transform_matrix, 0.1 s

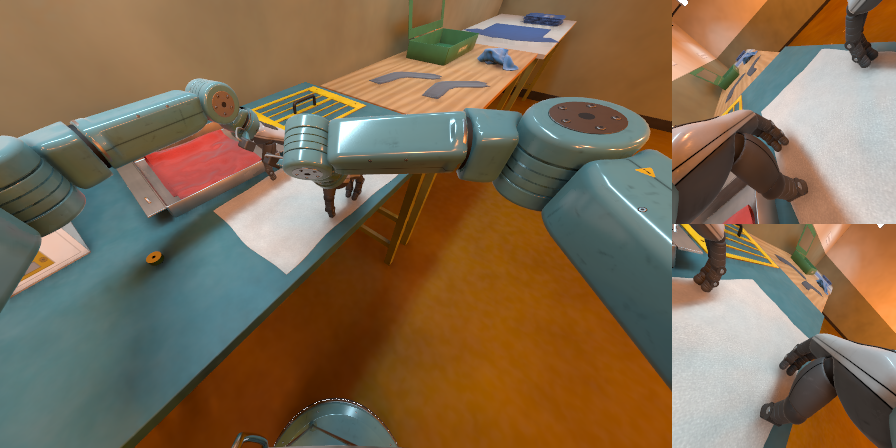R 563 -13 19, 1 0 -100, 81 -58 1, 58, tips 15 11 124, 21 83 125, 4 83 125. L 690 138 19, 1 -1 -100, -73 68 -1, 57, tips 15 -11 125, 21 -83 125, 4 -83 125. Base. Head 0 50. Camera 197 0 379, 64 0 -77, 0 -100 0
right matrix: 0.585 0.811 0.011 0.563 0.811 -0.585 -0.003 -0.013 0.004 0.011 -1.000 0.019; gripper: 0.058; thumb: 0.015 0.011 0.124; index: 0.021 0.083 0.125; middle: 0.004 0.083 0.125
left matrix: -0.683 -0.731 0.005 0.690 -0.731 0.683 -0.007 0.138 0.001 -0.008 -1.000 0.019; gripper: 0.057; thumb: 0.015 -0.011 0.125; index: 0.021 -0.083 0.125; middle: 0.004 -0.083 0.125
base: 0.000 0.000 0.000
head: 0.000 0.871

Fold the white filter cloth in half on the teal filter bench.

right matrix: 0.585 0.811 0.012 0.563 0.811 -0.585 -0.003 -0.013 0.005 0.012 -1.000 0.014; middle: 0.004 0.084 0.125
left matrix: -0.683 -0.731 0.006 0.690 -0.731 0.683 -0.006 0.138 0.001 -0.008 -1.000 0.014; gripper: 0.058
head: -0.002 0.872
